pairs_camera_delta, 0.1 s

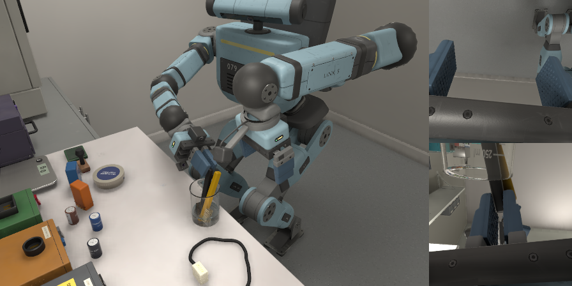R -17 57 800, 52 68 -51, 77 -11 63, 10. L 103 35 672, 20 75 63, -53 -46 71, 94. Camera 600, -2 -85 -53

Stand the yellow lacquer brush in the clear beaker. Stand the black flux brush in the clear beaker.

R: grip=+13 | L: position x=+0 y=+0 z=+0
